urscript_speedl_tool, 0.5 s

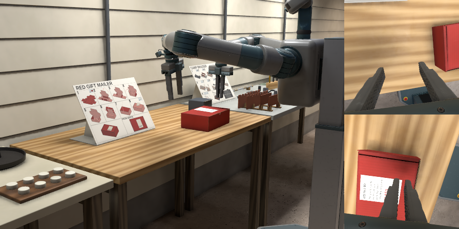R 264 373 2280, -2 100 2, 84 3 -55, 11. L 17 322 1990, 10 98 14, 54 -17 82, 71. Base. Camera 534, 0 21 98, 100 0 0

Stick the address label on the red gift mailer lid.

speedl(in_tool([-0.060, -0.011, 0.099, 0.00, 0.00, 0.00]), a=5) # right
rq_move(232) # right
speedl(in_tool([-0.001, 0.000, 0.000, 0.00, 0.00, 0.00]), a=5) # left
rq_move(113) # left
set_base([0.000, 0.000, 0.000])
